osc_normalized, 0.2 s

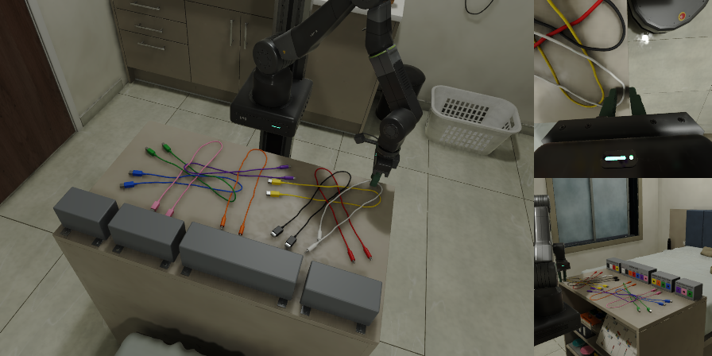R 329 434 867, -1 0 -100, -100 -4 1, 22. Base. Camera 1232 287 1739, -66 -15 -74, -30 95 7

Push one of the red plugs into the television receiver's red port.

[-0.002, 0.004, 0.088, -0.002, 0.001, 0.014, 0.59, 0.000, 0.000, 0.000]
